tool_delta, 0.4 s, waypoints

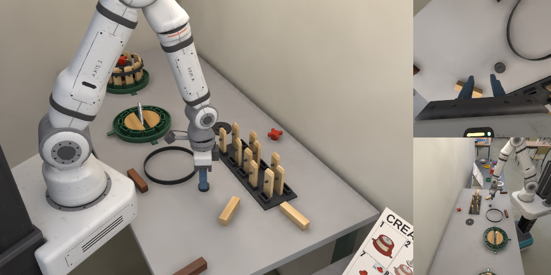R -29 809 883, -1 100 -3, -3 3 100, 37. Base. Camera 896, -1 60 80, 100 2 0

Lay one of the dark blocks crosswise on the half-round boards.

R490353520499499459500 B500500500
